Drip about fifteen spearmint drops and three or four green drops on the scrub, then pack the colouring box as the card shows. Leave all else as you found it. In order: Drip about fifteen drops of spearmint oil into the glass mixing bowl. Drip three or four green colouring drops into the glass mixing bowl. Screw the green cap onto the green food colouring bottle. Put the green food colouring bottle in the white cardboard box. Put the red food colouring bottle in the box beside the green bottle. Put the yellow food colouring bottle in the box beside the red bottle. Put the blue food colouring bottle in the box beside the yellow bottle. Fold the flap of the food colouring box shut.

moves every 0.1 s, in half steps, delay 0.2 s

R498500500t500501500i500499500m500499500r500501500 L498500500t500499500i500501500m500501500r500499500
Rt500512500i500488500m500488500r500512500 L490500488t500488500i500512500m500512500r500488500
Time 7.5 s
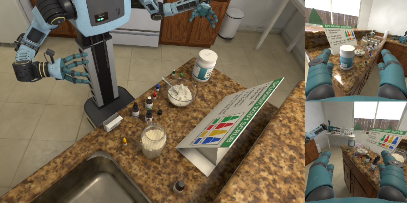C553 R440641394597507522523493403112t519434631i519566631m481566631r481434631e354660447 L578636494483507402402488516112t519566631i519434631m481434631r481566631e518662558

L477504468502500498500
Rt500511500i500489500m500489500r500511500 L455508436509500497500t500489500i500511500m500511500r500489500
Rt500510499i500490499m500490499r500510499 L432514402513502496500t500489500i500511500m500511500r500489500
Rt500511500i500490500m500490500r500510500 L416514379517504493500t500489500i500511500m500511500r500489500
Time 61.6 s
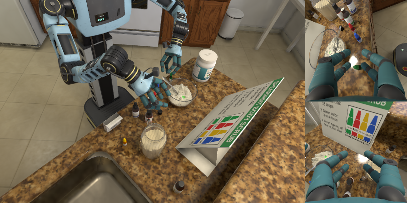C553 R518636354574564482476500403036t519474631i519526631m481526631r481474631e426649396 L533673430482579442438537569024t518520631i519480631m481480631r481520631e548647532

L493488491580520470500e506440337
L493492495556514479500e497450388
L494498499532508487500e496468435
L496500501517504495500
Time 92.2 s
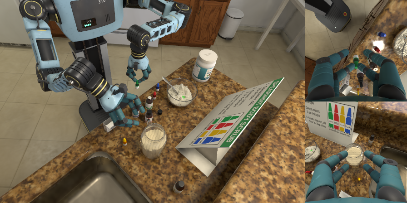C553 R494636334572564475468500405036t519474631i519526631m481526631r481474631e407649385 L494661404501600500598499480032t519524631i519476631m481490627r481511627e538616465

B501497498
B501497498
hold
B500499499
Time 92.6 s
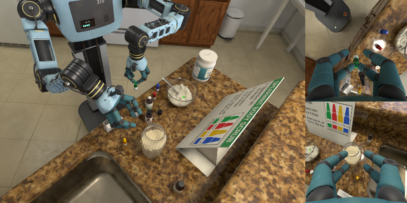C553 R492636333572564475467500406036t519474631i519526631m481526631r481474631e405649384 L492661402501600500598499479032t519524631i519476631m481490627r481511627e537616463

B500499499
hold
hold
B500499499
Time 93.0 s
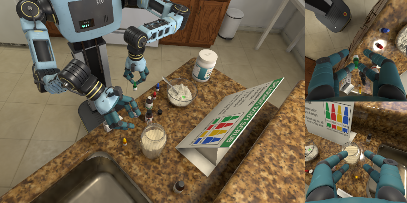C553 R491636332572564474467500406036t519474631i519526631m481526631r481474631e404649383 L492661401501600500598499478032t519524631i519476631m481490627r481511627e537616462

hold
hold
B500499499
hold
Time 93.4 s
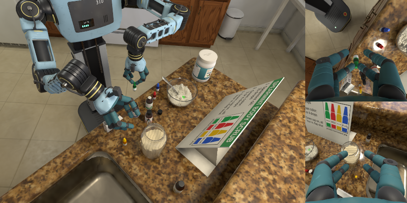C553 R490636331572564474466500406036t519474631i519526631m481526631r481474631e404649383 L491661401501600500598499478032t519524631i519476631m481490627r481511627e536616462

B500499499
B501498499
B501497498
B501497498
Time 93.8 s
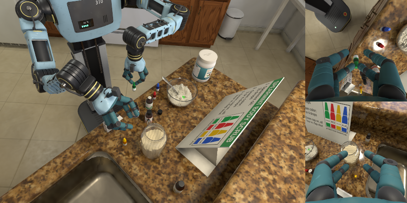C553 R489636331572564474466500406036t519474631i519526631m481526631r481474631e403649383 L491661400501600500598499478032t519524631i519476631m481490627r481511627e536616461

B501497497
B501497497
B500496496
B501496496
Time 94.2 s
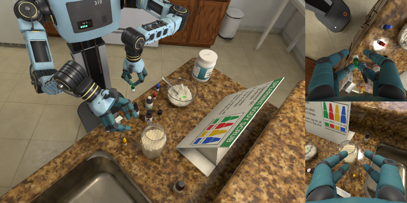C553 R487636329572564473465500406036t519474631i519526631m481526631r481474631e401649382 L489661399501600500597499477032t519524631i519476631m481490627r481511627e535616459

B501496496
B501495496
B501495496
B501495496
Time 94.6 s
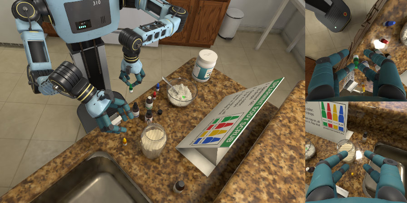C553 R485636328572564473464500407036t519474631i519526631m481526631r481474631e400649381 L487661397501600500597499476032t519524631i519476631m481490627r481511627e534616457

B501495495
B501494495
B501495496
B501495496
